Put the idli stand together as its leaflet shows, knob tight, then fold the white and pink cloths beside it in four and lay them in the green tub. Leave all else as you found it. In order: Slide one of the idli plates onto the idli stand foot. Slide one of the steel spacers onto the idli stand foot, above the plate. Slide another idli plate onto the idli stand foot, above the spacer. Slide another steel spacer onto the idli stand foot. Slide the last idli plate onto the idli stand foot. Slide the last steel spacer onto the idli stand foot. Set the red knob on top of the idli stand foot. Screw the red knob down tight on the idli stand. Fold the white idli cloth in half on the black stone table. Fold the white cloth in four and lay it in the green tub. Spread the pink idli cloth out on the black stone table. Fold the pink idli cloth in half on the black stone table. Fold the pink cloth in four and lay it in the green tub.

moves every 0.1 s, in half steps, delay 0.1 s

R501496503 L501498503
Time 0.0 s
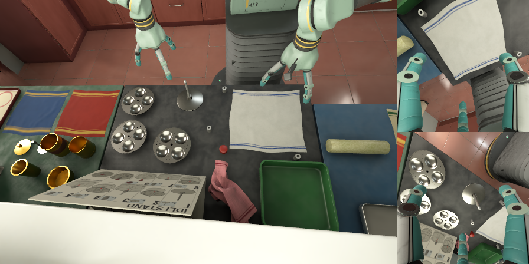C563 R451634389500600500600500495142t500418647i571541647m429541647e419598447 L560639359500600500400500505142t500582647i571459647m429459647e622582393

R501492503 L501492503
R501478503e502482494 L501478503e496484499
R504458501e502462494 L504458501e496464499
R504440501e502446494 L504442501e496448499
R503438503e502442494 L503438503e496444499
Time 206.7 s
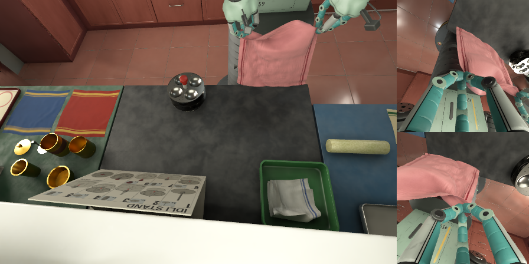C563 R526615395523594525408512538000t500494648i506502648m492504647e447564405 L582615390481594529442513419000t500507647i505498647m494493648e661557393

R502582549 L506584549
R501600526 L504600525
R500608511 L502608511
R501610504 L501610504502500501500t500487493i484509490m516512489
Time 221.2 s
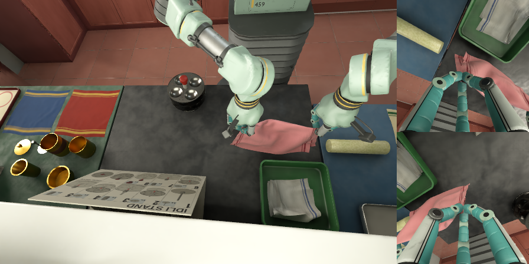C563 R519645323500600500458500591000t500492647i505505648m494506648e478577380 L575646318500600500442500419000t500505648i506496648m490492647e624573369

hold
hold
R500518513499500497500 L504518512501498503500
R498540525498500495500 L508540524501498504500
R497558545496500494500 L512558544497498508500
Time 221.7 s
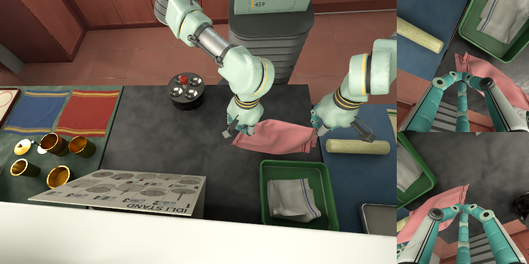C563 R519646323500600500458500591000t500492647i505505648m494506648e478577380 L575646318500600500442500419000t500505648i506496648m490492647e624573369

R499560563491500497500 L514560562491500507500
R504552584486500497500 L513552585485500505500
R508544598481500500500 L512544600482500504500
R510540605477500500500 L510540605478500503500
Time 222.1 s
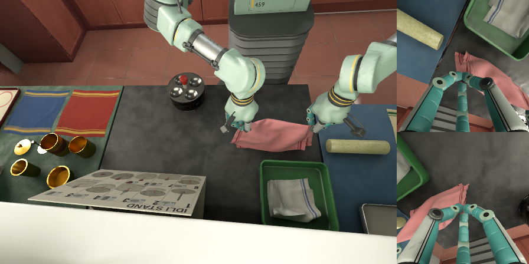C563 R519656332503600496458505591000t500492647i504505648m494506648e468581383 L577656327496600496443495418000t500505648i506496648m490492647e634576370

R510544605474500501500 L508544603473500503500
R510554599471500503500 L508554598471500503500
R510562593471500503500 L508560592471498503500e511514500
R509560582474500501500 L506562580475498504500e499524491
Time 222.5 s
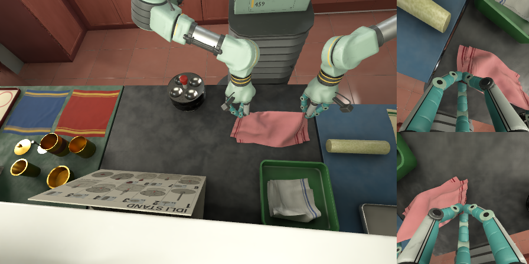C563 R520664349502598481458518589000t500492647i504505648m494506648e459583387 L579664343495598481442481420000t500505648i506496648m490492647e643576373

R508558568478500501500 L505558570480500503500
R507554560481500500500 L502556560482500502500
R507556553483500500500e519540481 L504556554482500502500
R506552549485500501500 L502552547485500501500
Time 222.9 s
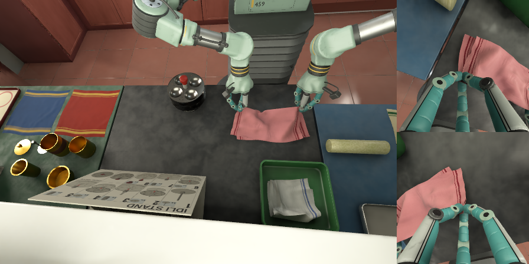C563 R522674361501594467457530585000t500492647i504505648m494506648e458588386 L580674356493595468443470423000t500505648i506496648m490492647e642580371

R505546540487500502500 L502544541487500502500
R503528529 L501528528491500501500
R501514515
hold
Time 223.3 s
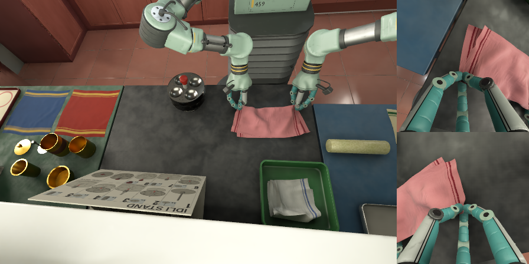C563 R523683368500591460457537583000t500492647i504505648m494506648e462595383 L580683362493592461443464426000t500505648i506496648m490492647e639588368

L501498503
L501498503
hold
Ri473482476m527482477 Lt500487493m515510491
Rt500515490i482487484m518487484 Lt500494496i491506493m509507494
Rt500498497i500498495m501497495 Lt500508499i504498497m498501498
Rt500487500i514506499m488505499 Lt500518499i513493498m491497499
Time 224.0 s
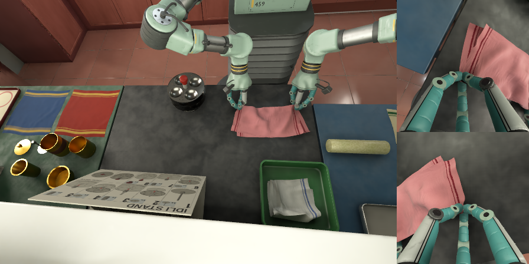C563 R523683368500591459457537583000t500492647i504505648m494506647e462595383 L580683363493591460444463426000t500505648i506496648m490492647e638589368

Rt500485500i517507500m485506500 Lt500518499i514492499m490495500
Rt500487501 Lt500511500
Rt500495500i507503501m494503501 Li505497501
Ri502501500
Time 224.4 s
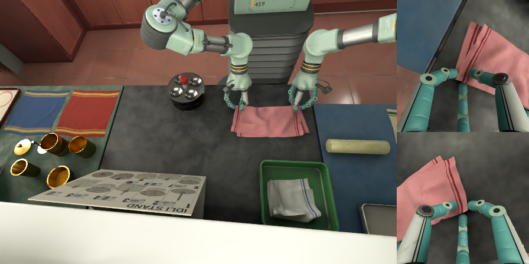C563 R523683368500591459457537583027t500477646i519511646m482510646e462595383 L580683363493591460444463426027t500523646i518489646m482490646e638589368

Rt500501500m498502501
Ri499500500 Lt500499500m497498501
Rm497502501
hold
R501494503m497503502 L499494502
R501474504 L501476504
R499454504m496503502 L501456503
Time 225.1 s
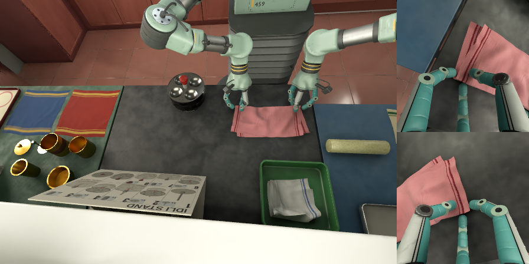C563 R523683368500591459457537583029t500477646i520511646m481511646e462595383 L580683363493591460444463426030t500523647i520488647m480489646e639589368

R490442481503502503500m499500500 L506444483503498497500m500500501e509446518
R482446455508502507500m501499499 L510446455507498492500m501500500e510440520
R473466425514504509500 L513464426513496488500m501501500
R467486408518504510500 L515484408515496486500
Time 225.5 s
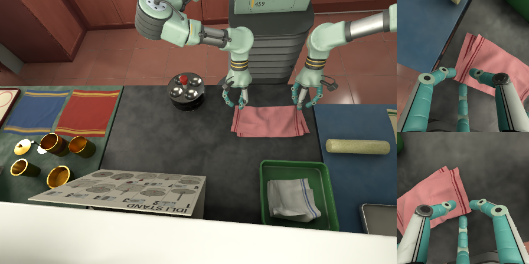C563 R521674364498592462457534584031t500477646i520511646m479512647e460588385 L581675359496592462443466425031t500523647i520488647m479488647e640581370

R465500401519506511500m501499500 L516498400515494486500e499508497
R464504403519506511500 L516504400515496486500e493522491
R470504415516504510500 L515504416515496488500e485522488
R476502434512502508500 L512502434510498491500e481516489
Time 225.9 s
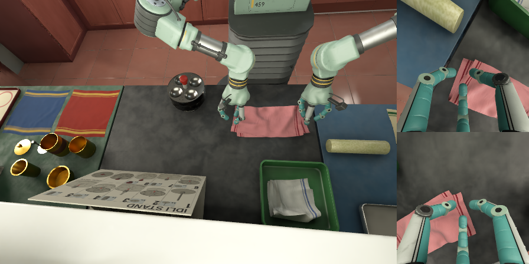C563 R515675348491596473458521588030t500477646i520511646m480512647e461586385 L584675342504596471443479421030t500523647i520488647m480489647e640579371

R486500461 L507500462506498494500
hold
hold
hold
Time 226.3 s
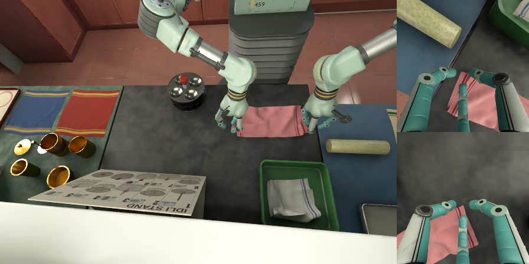C563 R512675341488597477458516589030t500477646i520511646m480511647e464586384 L586675335508597476444484419030t500523647i520488647m480489647e638581369

hold
R500508500 L502508501
R500520500 L502520501
R501532498 L503532499
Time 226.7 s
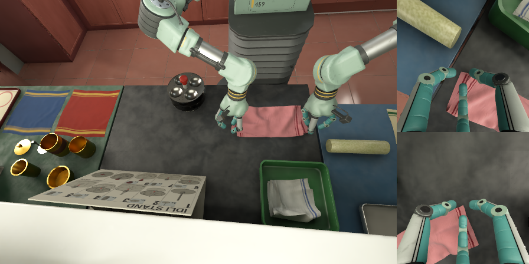C563 R512676341488596477458516589030t500477646i520511646m480511647e464586384 L586676335508597475443484419030t500523647i520488647m480489647e638581369

R501534498 L501534498
R501532498 L503532499
R500528500 L502528501
R501520503 L501518503
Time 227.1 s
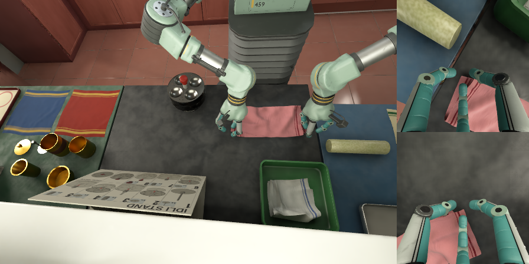C563 R512682340488596477458516589030t500477646i520511646m480511647e464591382 L586682335508597475443484419030t500523647i520488647m480489647e637585368

R502508501 L499508502
R501502496 L498502499
R504500489m498501501 L495502496
R505500485 L491500495m498498501
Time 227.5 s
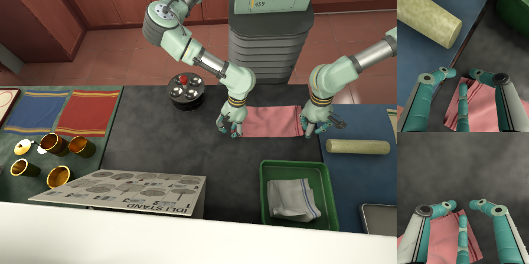C563 R513683339488596476458516589028t500477646i520511646m482510646e465592382 L586683335508597475443484419029t500523647i520488647m482490646e637587368

R506500483m497502501 L489500494
R506500483 L491500495m496498501
R505500485m496502502 L491500497
R503500491m495502502 Lm495499502
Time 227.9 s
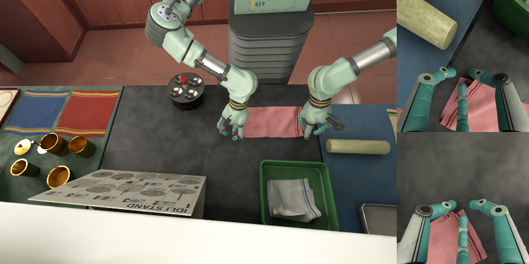C563 R513683336488596477458516589028t500477646i520511646m482511645e467593381 L584684333508597475443484419029t500523647i520488647m482489645e636587367

Lm495499502
Lm494499502
Rm495501502
Lm494498503
R501498503t500495500i504503500m490504502 L499496502t500504500i503498500m490496503
R501480503t500489500i510506500m483508502e506484500 L499482502t500511500i509495500m483491502
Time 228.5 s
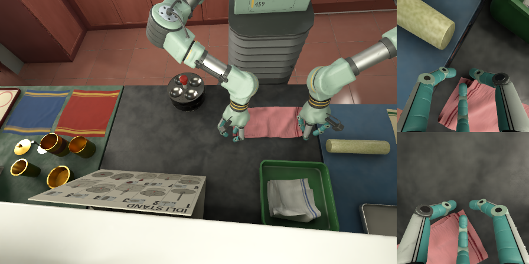C563 R514683335488596477458516589029t500477646i520511646m481511646e467593381 L584684333508597475443484419029t500523647i520488647m481489646e635588367

R504460506i509505500m481509502 L499466502m481490502
R519446519495504496500m484509501 L489450502506504502500m484491501
R539442539491506490500m498502499 L474442501516506503500m496497499
R562458560484510484500m505498499 L449452501532512507500m505502499
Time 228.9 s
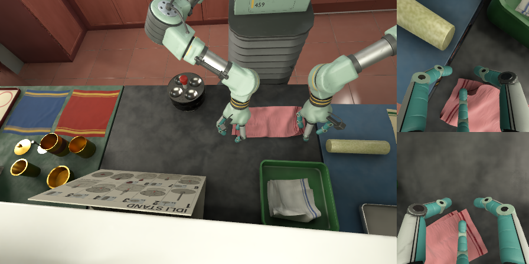C563 R515679336488596476458517589055t500466646i528517646m464519648e468589381 L583680333508597476443484419055t500533647i528484647m464480648e635585368

R578474574481510481500m507497499 L426468499545518511500m507503499
R586488581480512478500 L411484499552520514500
R590492582480512478500 L408492497555522517500m503502500
R590494582481514476500 L407492499557522518500
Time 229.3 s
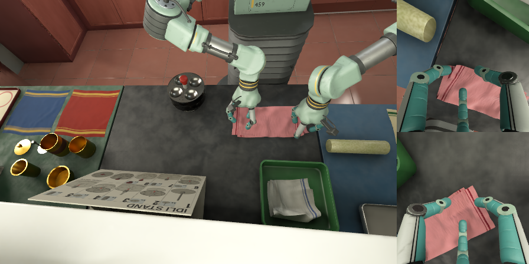C563 R527673347496594467466530589053t500466646i529517647m469518646e468587382 L573673333501600497437499423053t500534647i529483647m469482647e628585366

R590494582479514476500 L408492504555522517500
R590494570479512476500 L412494516548520515500
R587496554482512479500 L422500528538516513500
R571500521488508485500 L444502538523510508500
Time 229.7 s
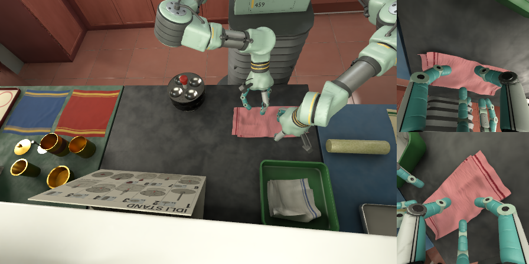C563 R542673360506590456478544587052t500466646i529517647m470517646e476590378 L557673334494595530427516433051t500534647i529483647m470483647e610595363

R551504493 L465504539
R527504482 L484502526
hold
hold
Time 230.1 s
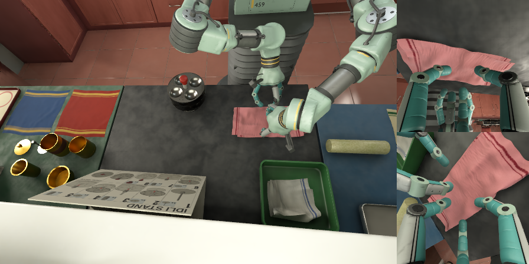C563 R552673361510587451484550585052t500466646i529517647m470517646e484594375 L549673340492591540424520439051t500534647i529483647m470483647e603599363

L501498504
hold
hold
R500514500 L501512503
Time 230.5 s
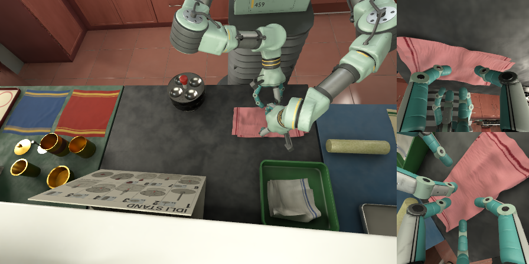C563 R552673360510587451484550585052t500466646i529517647m470517646e484594375 L548673341492591540424520439051t500534647i529483647m470483647e604599363

R500528500497500501500e506518496 L503526503
R500540500 L502540505
R500538500 L502540505
R500536500 L502536505
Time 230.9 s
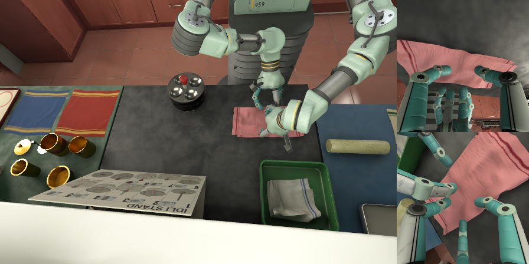C563 R552677360509586450484550585052t500466646i529517647m470517646e485596374 L549677341492591540424520438051t500534647i529483647m470483647e603601363

R499530502 L501530504
R499518502 L501518504
hold
hold
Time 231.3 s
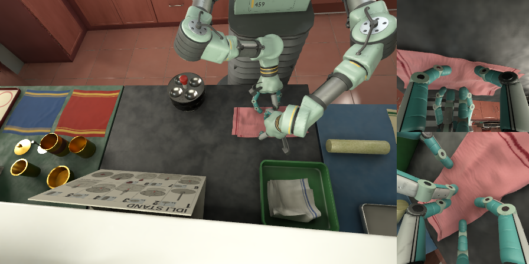C563 R552683360509586450484551585051t500466646i529516646m470516646e486601374 L549683341492591540424520438051t500533646i529483647m470483647e603605363

L501502503t500501500i501500500
Ri500502501m500502501
Rt500504500i497500501m503500501 Lt500497500i497503500m504502500
R499502502i496499501m504499501 L501502503t500496500i496503500m505503499
R499504502t500504500i495499500 L502502501m505503499
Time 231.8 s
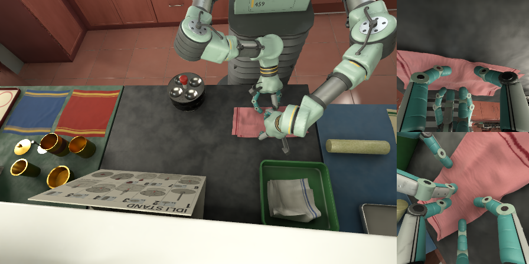C563 R552683360509586450484551585048t500468646i528515647m472515646e486601374 L549683341492592539424520438048t500532646i527484647m472484647e603605363

R499504504t500504500i495499500m504499500 L503502499t500496500i496503500m505502500
R500504506t500504500i495499500m505499500 L503502499t500496500i496503500m504502500
R499504508t500504500i496499500 L503504499i496503500m504502500
Rt500504500i496499500m504500500 L503504499t500497501i496503500m504502500
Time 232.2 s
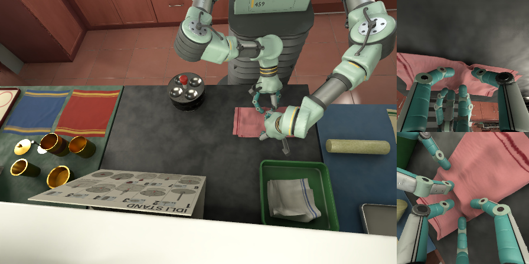C563 R552683360509586450484551585035t500473646i522511646m477511646e486601374 L549683340492592539424520438036t500526646i522487646m478487646e602605363

R497502508t500504501i496499501m504500501 Lt500497501i496503500m504502500
R498502506t500504500m503500501 L504504499t500497501i496503500m504502500
R500504506t500505500i496500501m503500501 L504504499t500496500i496503500m504503500
R500504506t500505500i495499501m504500501 L505504498t500496500i496502500m504503500
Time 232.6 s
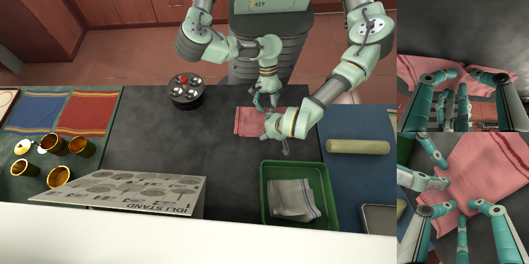C563 R552684361510586450484551585025t500478647i518508646m481509646e486602374 L549683339492592539424519438026t500522646i517490646m482489646e602606363

R499504508t500505500i495499500m504500500 L505504498t500496500i496502500m504503500
R497504508t500505500i495500500m504500501 L505504498t500497501i496503500m504502500
R497504508t500505500i495500500m504500501 L504504499t500497501i496503500m504502500
R498504506t500505500i496500501m504500501 L504504499t500497501i496503500m504502500
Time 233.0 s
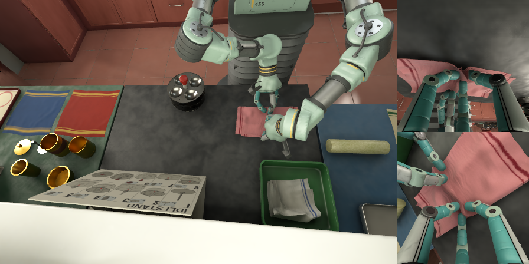C563 R552684362510586450484551585013t500485647i512505646m486505646e486602374 L549684338492591539424520438014t500516646i512492647m487492647e601606363

Rt500505500i496500501m504500501 Lt500496501i496503500m504502500
Rt500505500i496500501m504500501 Lt500496501i496503500m505503500
Rt500506499i495499500m505500500 Lt500496501i496504500m505503500
Rt500503499i494499500m506499500 Lt500495500i495504499m506503499
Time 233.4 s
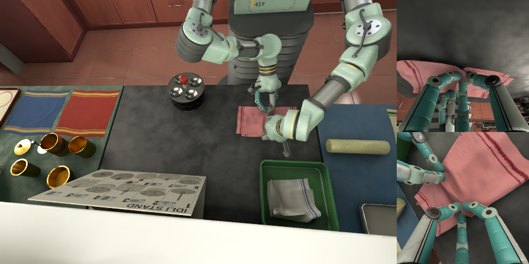C563 R552684362510586450484551584005t500488648i509503647m490503647e486602374 L549684338492592539424520438005t500510647i509494647m490495648e601607363

Ri496500499 Lt500495500i495504499m507504499
Rt500512494i488496493m512496493 Lt500494500i499502499m508504499
R499504502t500521489i479490485m521491485 Lt500494497i492506496m510504495
Rt500526485i472486478m527487478 Lt500486492i481513488m520510487
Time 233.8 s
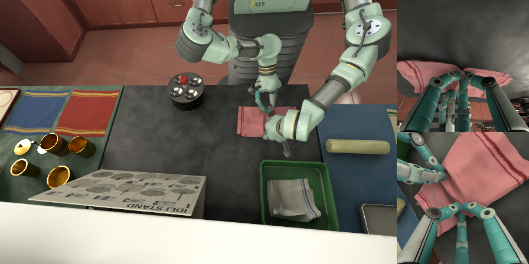C563 R552684362510586450484551584003t500488648i508502647m492502647e486602374 L549684338492592539424520438002t500507648i508493648m492496650e601606363

L502504505500502500500t500478486i472519478m529515477
L502504505t500477485i470520475m530515475
Li470520476m530515476
hold
hold
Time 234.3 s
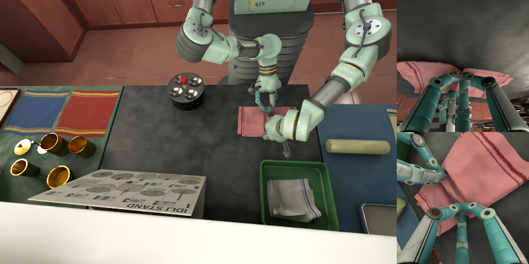C563 R552684362509586450484551584001t500489648i507502647m492502647e487602374 L549684338492592539423520439000t500506647i507493648m493498648e601606363

R499484504504500501500 L503482503
R498464506506500502500 L503462503498500499500
R499446504508500501500 L504446501
R501444504 L501442503t500479487i473519479m527514479
R500460506 L501458503t500477485i471520476m530515476
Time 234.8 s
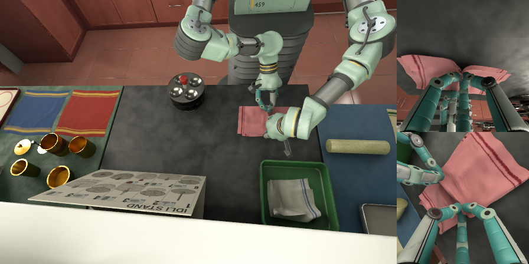C563 R551680362509587452483549586001t500490648i507502647m492502647e486599374 L550680338492592539423520439000t500506647i507493648m493498648e602603363

R500478506502500501500
hold
L502496501498500499500
hold
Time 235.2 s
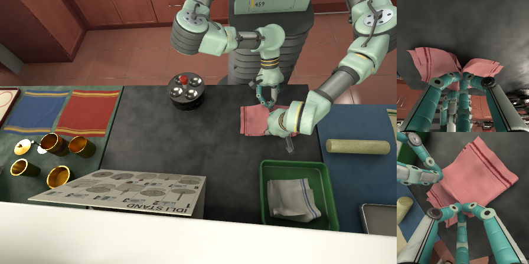C563 R551675363509588453483548586001t500490648i507502647m492502647e484595375 L550675338492592539423520439000t500506647i507493648m493498648e603600363

hold
hold
R497480501502496501500e490482505 L504476501497494501500
R496460499504490501500 L509454499494486500500
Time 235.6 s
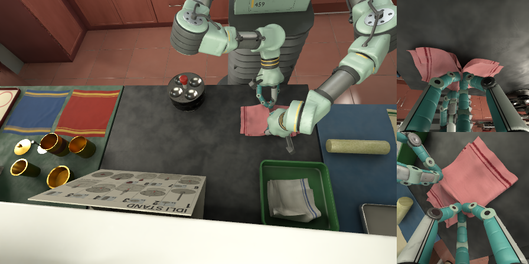C563 R551675363509588453483547586001t500490648i507502647m492502647e484595375 L550675338493592538424519439000t500506647i507493648m493498648e603599363

R493438489508480503500 L518430491492474499500
R495428479509472503500 L529420485492464497500
R496426463509462503500 L540418472494454498500
R498430451508454503500 L545422463496448499500
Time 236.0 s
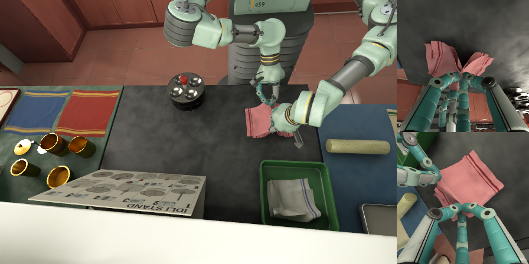C563 R551667361512590457475544586001t500490647i507502647m492502647e480588377 L552666337489593534432518429000t500506647i507493648m493498648e609593363

R497434442508450503500 L549430456496444499500
R499438438508448503500 L549436458496444499500t500480487i473519479m527513479
R496444439505448504500 L545450463499444497500t500486492i481515487m520509487
R496454446505448504500 L538462469499446497500t500488494i484513490m516507490
